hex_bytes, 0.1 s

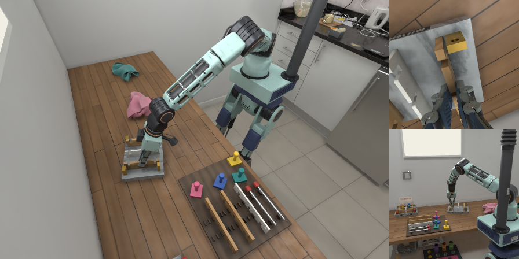R -202 697 484, -37 93 -7, 15 -1 -99, 9. Camera 765, 1 72 69, 100 -2 0

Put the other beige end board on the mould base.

7FF7FF800800800801FFF
